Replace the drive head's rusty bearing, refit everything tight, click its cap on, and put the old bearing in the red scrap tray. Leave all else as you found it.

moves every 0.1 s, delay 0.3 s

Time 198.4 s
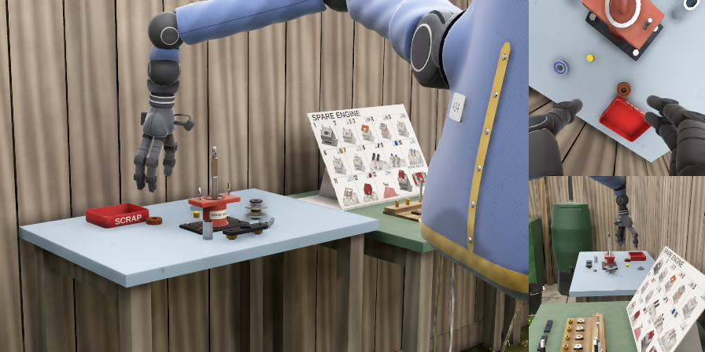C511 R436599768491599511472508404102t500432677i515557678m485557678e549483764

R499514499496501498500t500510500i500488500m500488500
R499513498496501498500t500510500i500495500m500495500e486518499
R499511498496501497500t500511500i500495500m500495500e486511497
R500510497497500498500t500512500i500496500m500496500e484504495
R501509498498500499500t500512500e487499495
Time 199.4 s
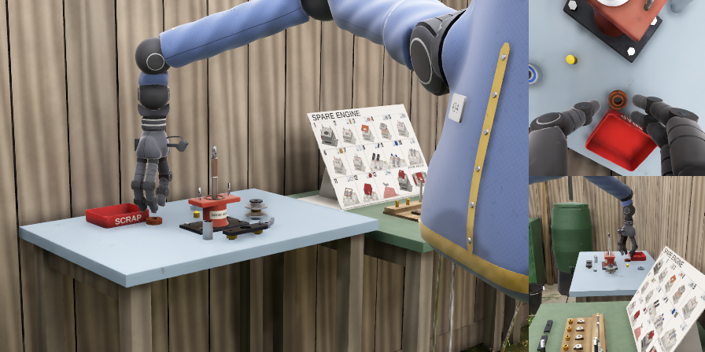C511 R434614767499600498470498405049t500462677i515534678m485533678e538488761

R502499499i500502500
hold
hold
hold
hold
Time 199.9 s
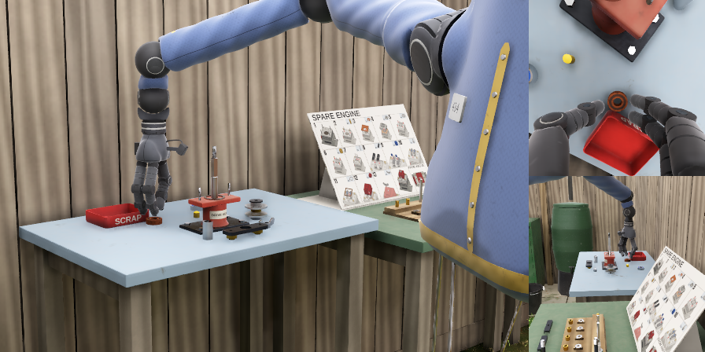C511 R434616767499600498470497405043t500467676i515532678m485532678e537489761

hold
hold
R503497499
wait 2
R502505499
R502513499
R502513500
R502508500
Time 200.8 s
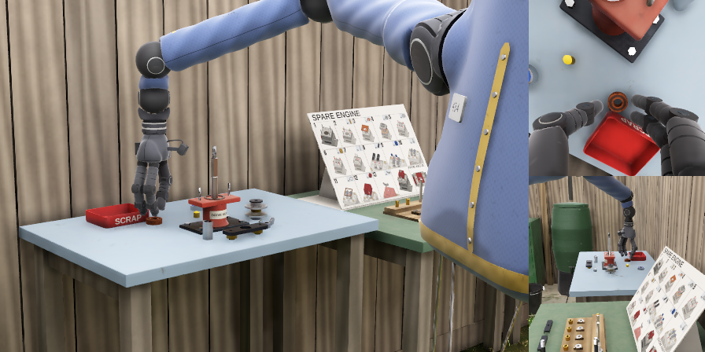C511 R435616767499600498470497405046t500465677i515533678m485533678e538489761

R502503499
hold
R502499499
hold
Rt500505500i500496500m500496500
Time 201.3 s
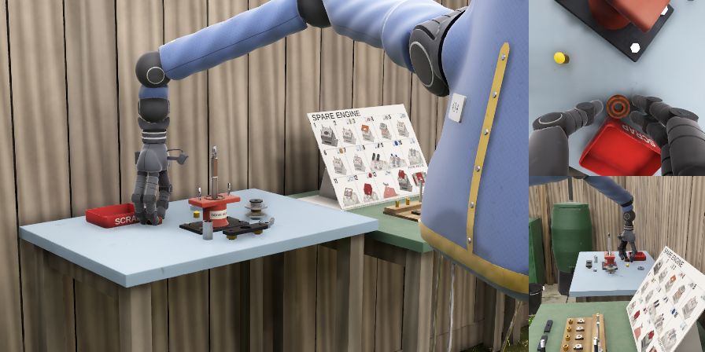C511 R435622767499600497470497405046t500465677i515533678m485533678e536492761

hold
Rt500505500i500496500m500496500
Rt500505500i500496500m500496500
Rt500505500i500496500m500496500
Rt500505500i500496500m500496500
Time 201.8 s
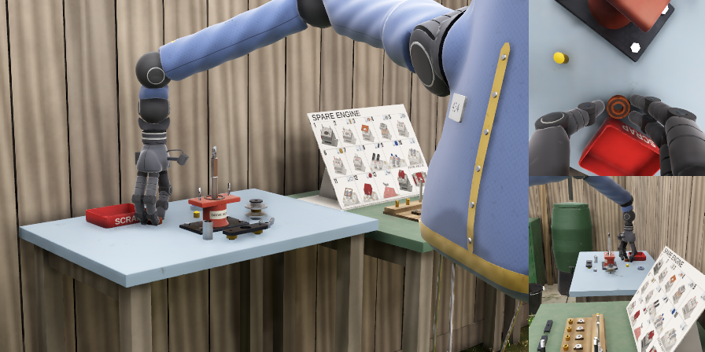C511 R435622767499600498470498405039t500469677i515530678m485530678e536492761

Rt500505500i500496500m500496500
Rt500500499i500496500m500501500
Rt500504499i500499500m500498500
Rt500509497i500496498m500494498
Rt500514495i500492497m500490497
Rt500514495i500491497m500489497
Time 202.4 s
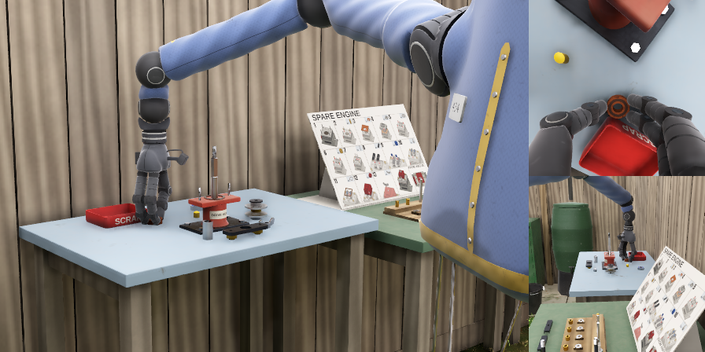C511 R435622767499600498470498405032t500472677i515526678m485527678e536492761

hold
hold
R502487499
R502475499
R500464499
R499464500
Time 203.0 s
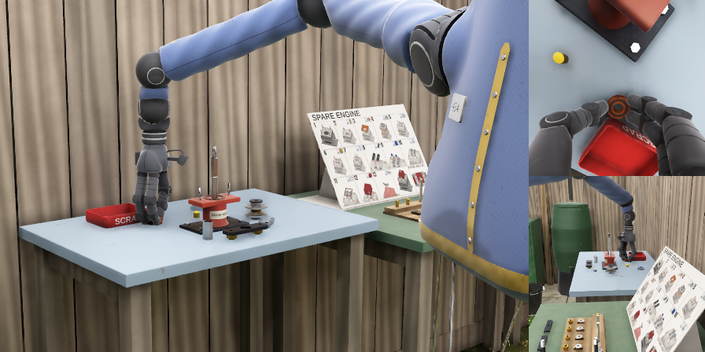C511 R435622767499600498470497405029t500474676i515525677m485526678e536492761

R492472503501501500500
R486484505502501499500
R482491505502501499500e469483482
R480494506502501499500e466479478
R478496506503501500500e462478474
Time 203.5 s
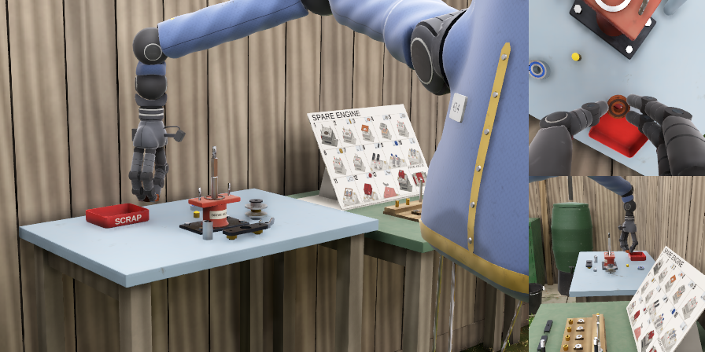C511 R432607768499600499469498405029t500474676i515525677m485526678e537485760

R477498506503501500500e460482472
R476501507503501500500e457488470
R474504508503501500500e457496470
R480510506e466507479
R492517503e481515492
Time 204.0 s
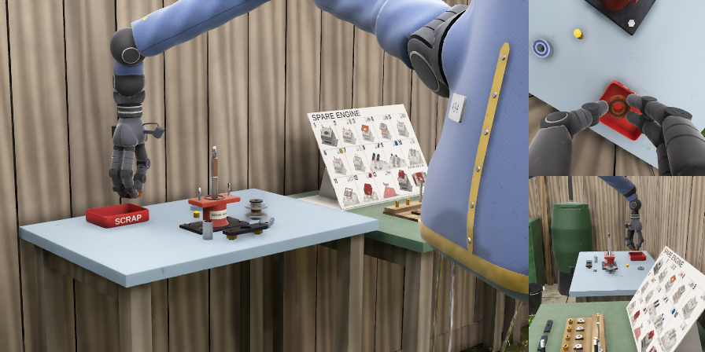C511 R419606772502600503467503406029t500474676i515525677m485526678e520473748

R500521501
R502520500
R502516499
R501511499
R501505499
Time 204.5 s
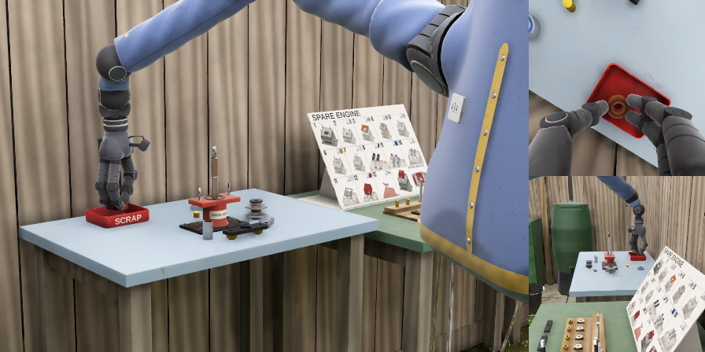C511 R412616774502600505467505406029t500474676i515525677m485526678e506474740

hold
hold
Rt500511497m500490497
Rt500505499i500496499m500496499
Rt500499500i500501500m500501500
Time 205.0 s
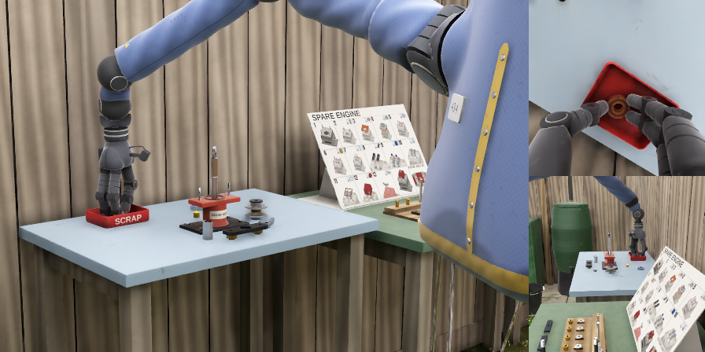C511 R412621774502600505467505406029t500474676i515525677m485526678e505478740

Rt500498500i500502500m500502500
Rt500497500i500503500m500503500
Ri500503500m500503500
Rt500497500i500503500
Rt500497500
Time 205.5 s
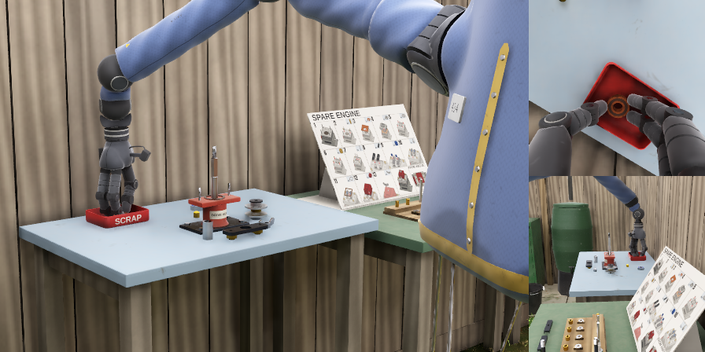C511 R412621774501600505467505406032t500473676i515527677m485528678e506478740

Ri500502500
R503488500t500498500
R505474502500498500500
R511467506499493500500e513493507
R520468512499488500500e523501517
R526473517499485500500t500497500i500503500m500503500e530509523
R528480519499482500500e529510521
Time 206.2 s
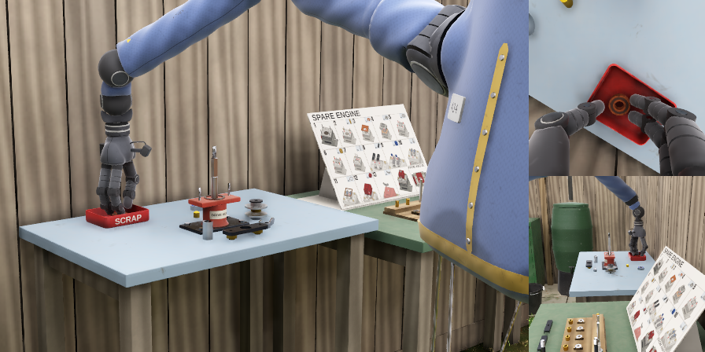C511 R413616775501600505468505405040t500468676i515531678m485531678e508475741

R529487519499480499500t500498500
R530491520499479499500e515491505
R535494522499476499500e515484502
R540496526498473499500e516487503
R543501529498471499500e515492504
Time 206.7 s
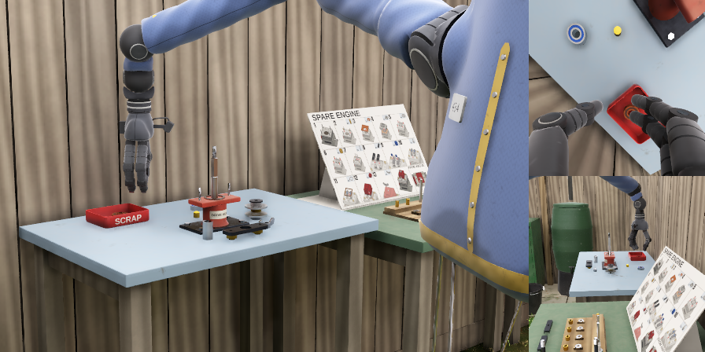C511 R425604783499600503497503400046t500465676i515533678m485533678e526475752

R544507530498471499500
R542515528499473499500
R537521525499478499500
R525521516500486499500
R513517507500494499500
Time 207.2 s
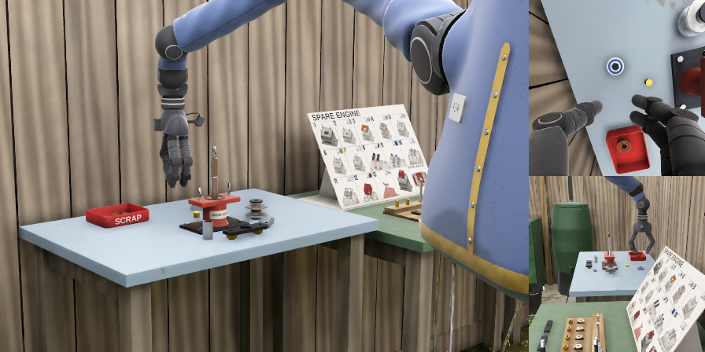C511 R446605798500600499546499411046t500465676i515534678m485533678e538467755

R505511501
R502505500501500500500
hold
R502498499
hold
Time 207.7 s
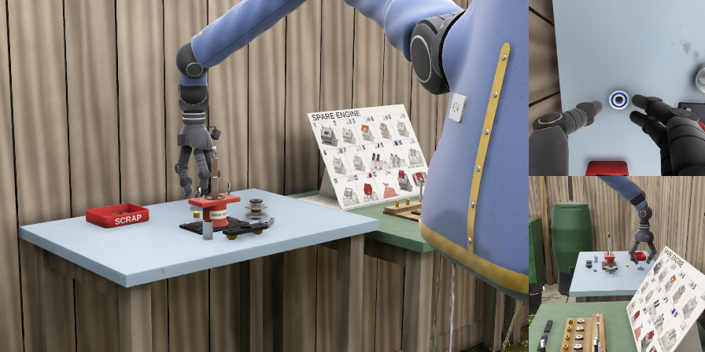C511 R457615805502600497565497424046t500465676i515534678m485533678e539469756

hold
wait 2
R501498499
R500498498
hold
R501498499
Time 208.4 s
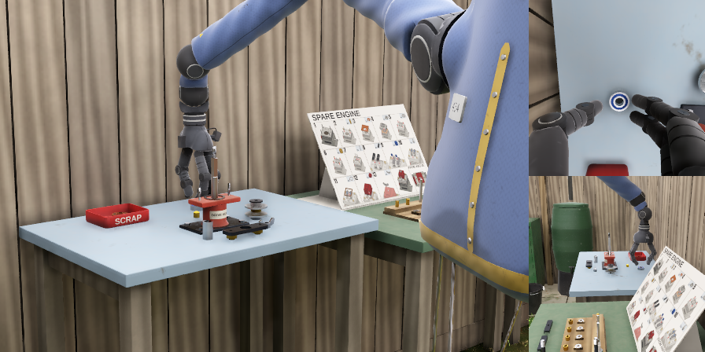C511 R457616806502600498565498424046t500465676i515534678m485533678e540470757

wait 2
R504505498500499500500
R505512498
R504513499
R502509499
R502504499
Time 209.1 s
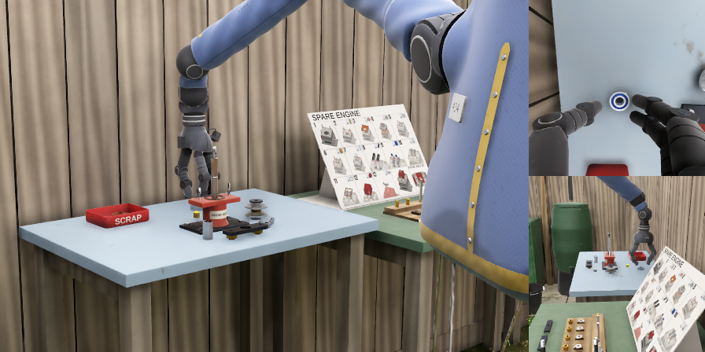C511 R457617805502600498565498424046t500465676i515534678m485533678e539470757

hold
R501498499
hold
hold
hold
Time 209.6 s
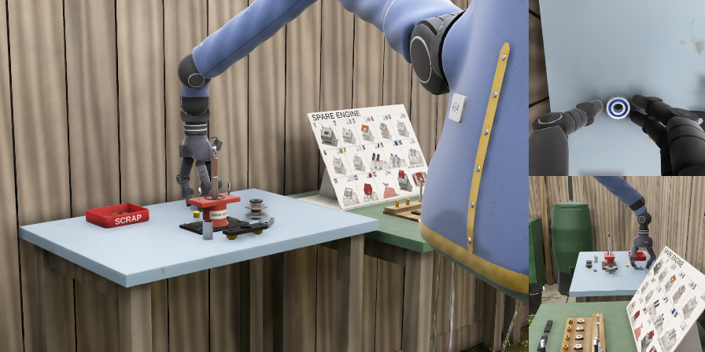C511 R458622805502600498565498424046t500465676i515534678m485533678e539473758

R501498498
R501499498t500504500i500497500m500496500
Ri500496500m500495500
Rt500504500m500495500
Rt500504500i500496500m500495500
Rt500504500i500496500m500495500
R502499499499500500500t500504500m500495500
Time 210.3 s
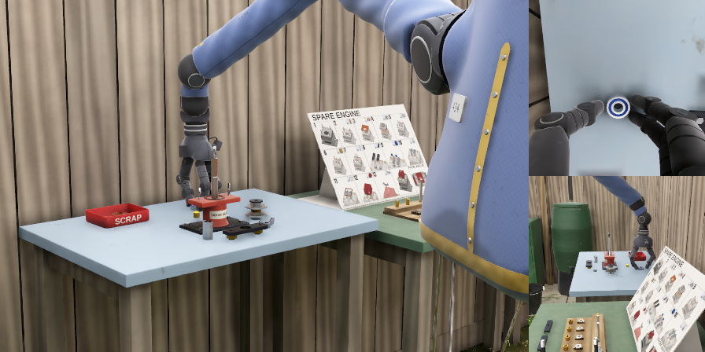C511 R458622805502600498565498424040t500468676i515531678m485530678e539473758

Rt500504500i500496500m500495500
Rt500499500i500496501m500499500
hold
Ri500500501m500500499
Rt500506499i500498499m500495499
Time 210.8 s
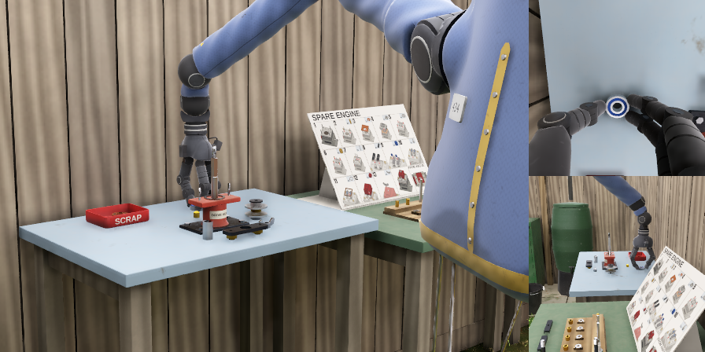C511 R457622805501600498565498424032t500471677i515526678m485525679e539474758

R501499499t500511497i500494497m500491497
Rt500515496i500490497m500488497
Ri500491497
hold
Ri500491497
hold
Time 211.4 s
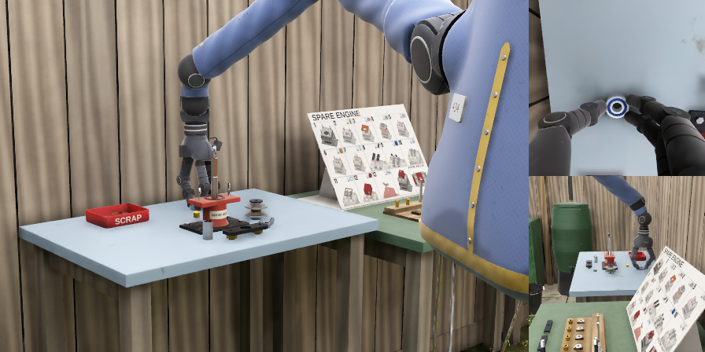C511 R457622805501600498565497424029t500472676i515524678m485524678e539474758

R502496498
R502485497
R503471495
R505458488
R507452480
R508451476
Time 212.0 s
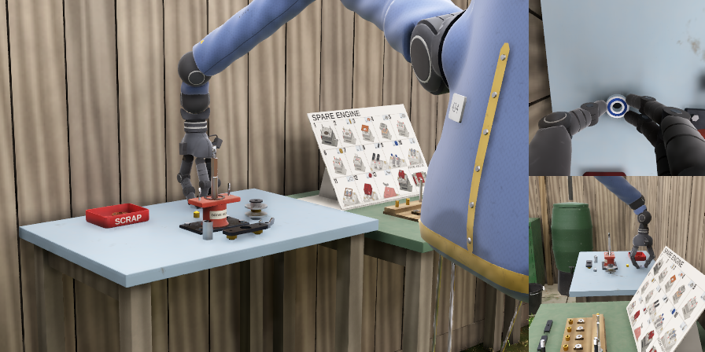C511 R458619805501600498565497424029t500473676i515524678m485524678e540472757

R509454473
R510456470
R511458468
R512459466
R512460465
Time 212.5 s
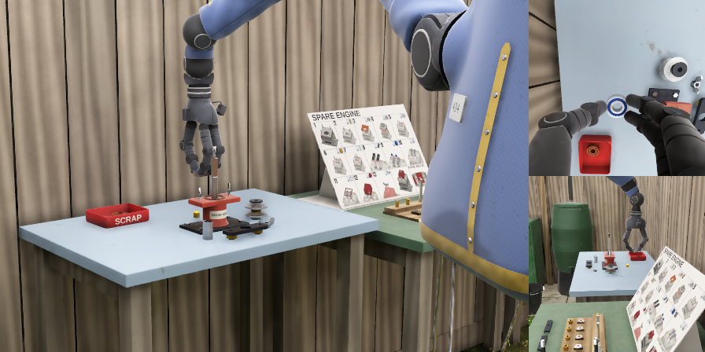C511 R461595793501600498565498424029t500473676i515524678m485524678e548453752

R511461464
R512462462500500500500
R513466461
R513473462e512482489
R510488468499500499500
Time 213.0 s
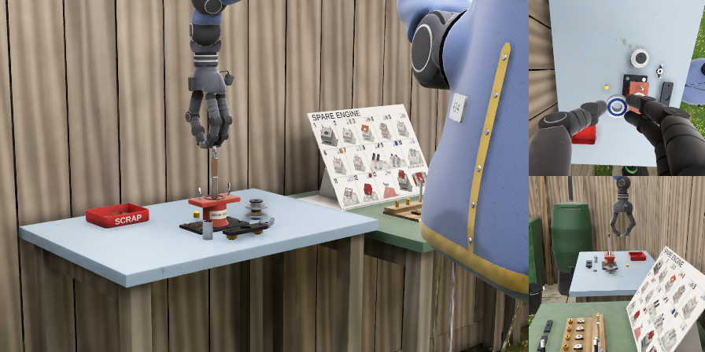C511 R467574775501600499565498424029t500473676i515524678m485524678e561436745

R507503477
R504512488
R502513496
R501508499
R502502499
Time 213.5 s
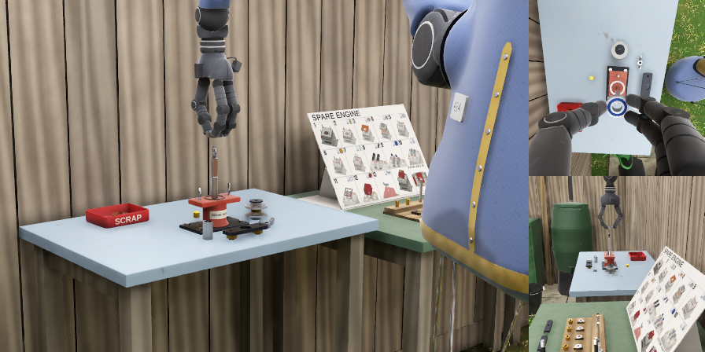C511 R472568759501600499565498424029t500473676i515524678m485524678e568427740

R502499498
hold
hold
hold
hold
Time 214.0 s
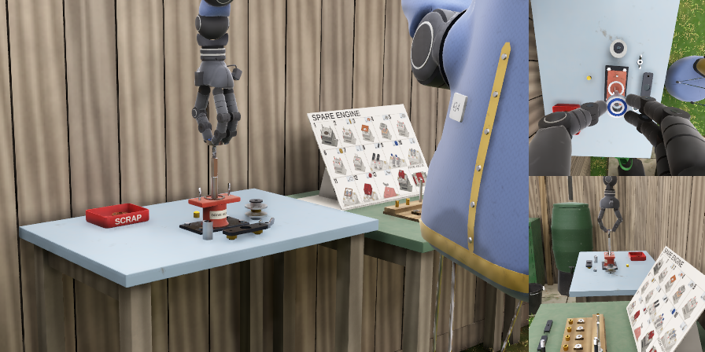C511 R472571759502600499565498424029t500473676i515524678m485524678e568429742

R501506499499500501500
R501514499499500502500
R501518500499500502500
R501515500
R501510499
R501506498
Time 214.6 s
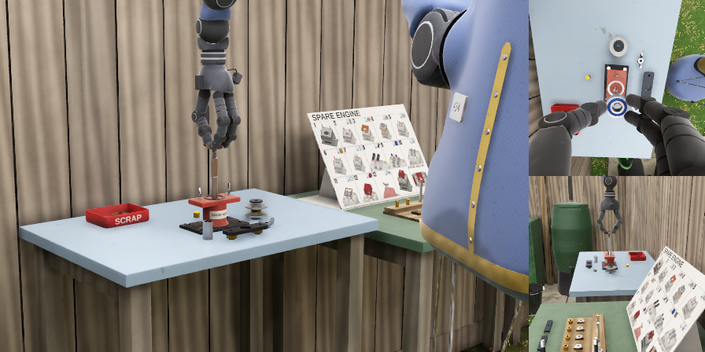C511 R472575759500600498565498424029t500473676i515524678m485524678e568431744

R502502498
hold
hold
hold
R501506499
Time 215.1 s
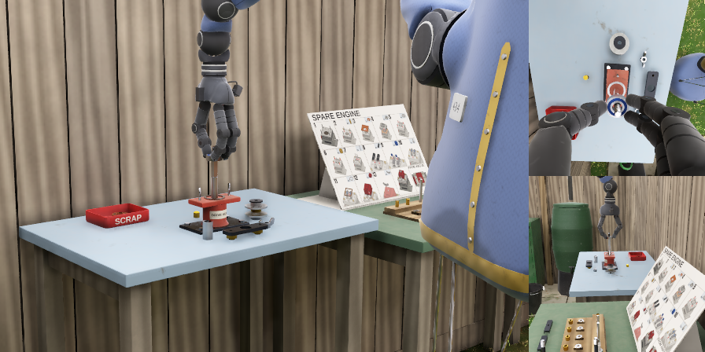C511 R472581759500600497565498424029t500473676i515524678m485524678e567435746

R501514499
R501519499
R501520500
R502520499
R502519499
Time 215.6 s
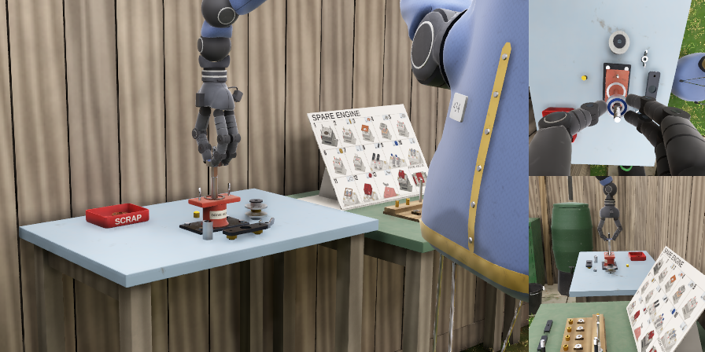C511 R472585759500600497565498424029t500473676i515524678m485524678e566437747

R501519499
R501519499
R501516499
R501511499
R502505499
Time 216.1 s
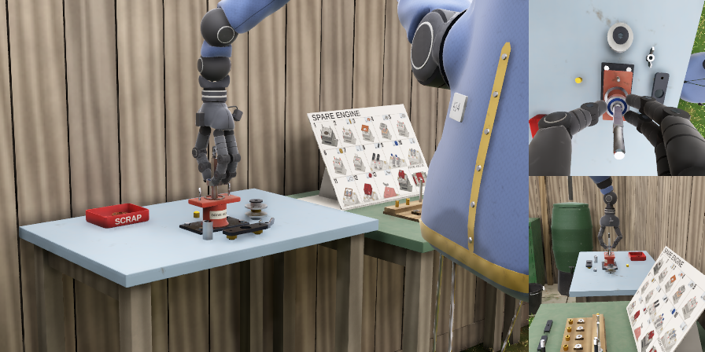C511 R472597759500600497565498424029t500473676i515524678m485524678e563444751

hold
hold
hold
hold
hold
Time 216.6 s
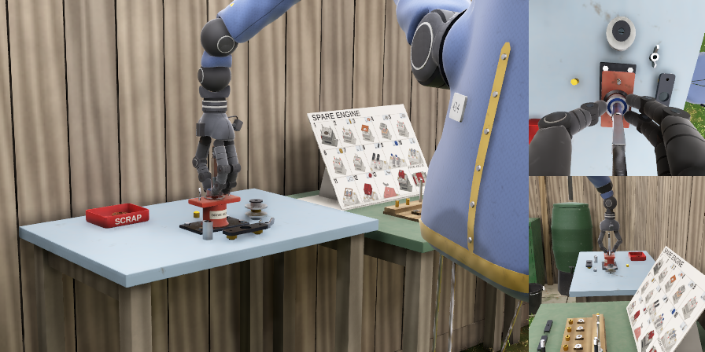C511 R472602759500600497565498424029t500472676i515524678m485524678e561448753

R501498500
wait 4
R501499499
R501501499
R501503500
R501504500
R501503499
R502501499
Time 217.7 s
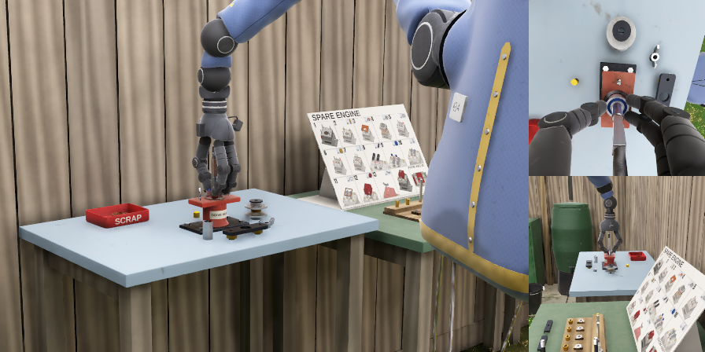C511 R472602759500600497565498424029t500472676i515524678m485524678e561448753

R501498499
hold
hold
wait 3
Rt500509498i500493498m500493498
R502498499t500503499i500498499m500498499
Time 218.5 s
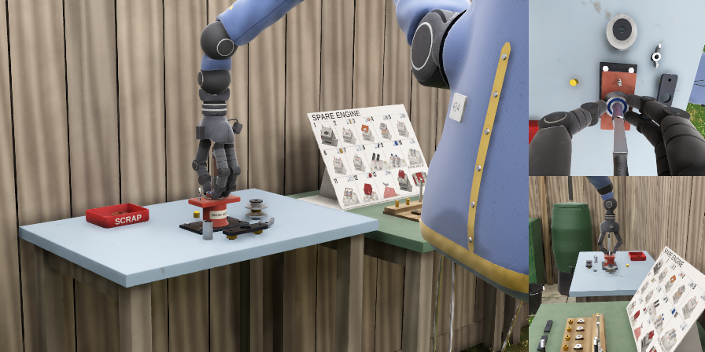C511 R472604759500600497565498424029t500472676i515524678m485524678e561449754

Rt500499500i500501500m500501500
Rt500498500i500503500m500502500
Rt500497500i500504500m500503500
Rt500496500i500506500m500505500
Rt500494500i500507500m500508500
Rt500496500
Rt500499500
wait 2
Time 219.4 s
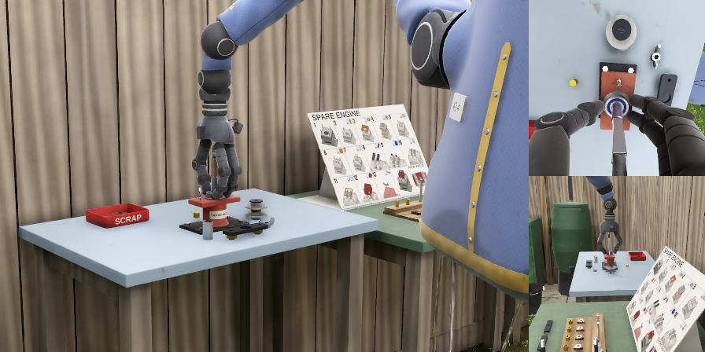C511 R472604759500600497565498424041t500467677i515530678m485529678e561449754

hold
R500492501501500499500
R499486501501501498500t500504500i500497500m500495500
R500487500t500512500i500489500m500487500
R501494500t500512500i500489500
Rt500512500i500489501m500487500
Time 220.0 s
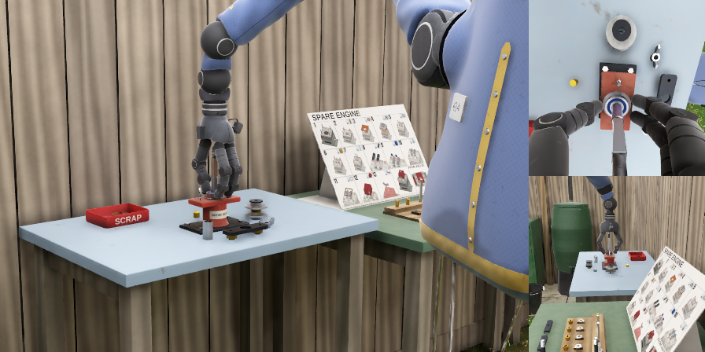C511 R472603759500600498565498424045t500465677i515533678m485534678e560448753

Rt500505500i500496500m500494500
Rt500504500i500495500m500496500
Rt500502499i500498499m500498499
Rt500506498i500495499m500495498
Rt500502499i500499499m500498499
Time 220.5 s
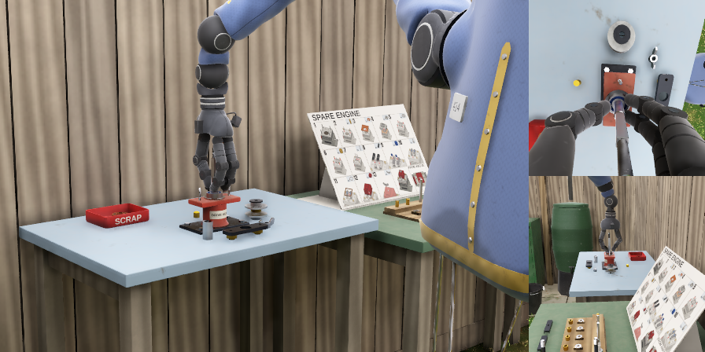C511 R472600760501600498565497424018t500480677i515521678m485519679e560447752

R501500499t500506499i500496499m500495499
R501502499t500509497i500493498m500493498
R501502499
R502501499t500506498
R502501499t500503499i500500501m500497499
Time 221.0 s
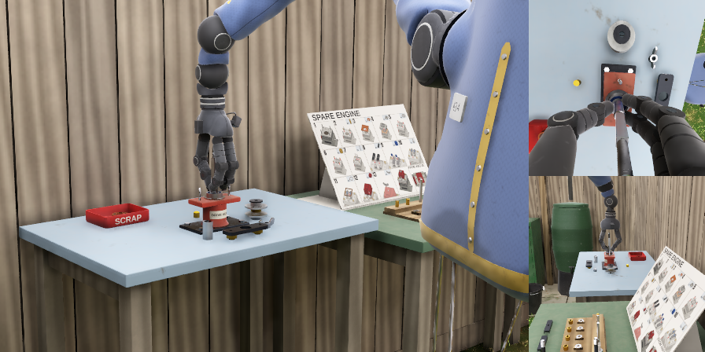C511 R472600760501600498565498424010t500484675i515517677m485515677e560447752

R502502499t500501500i500502501m500498500
R502503499t500500501i500503501m500499500
R502503499t500499501
R502504499t500496502i500504501m500501501
Ri500503501
R503504499
